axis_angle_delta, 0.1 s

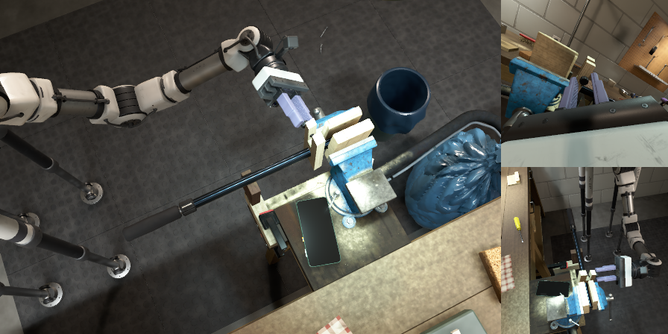R 782 -268 159, 0 -99 16, -74 10 67, 26. Camera 535 -547 955, 13 28 -95, 90 -43 0

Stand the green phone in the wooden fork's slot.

position: 0.0 -0.1 -0.1; rotation: -0.37 -0.60 0.71 0.2
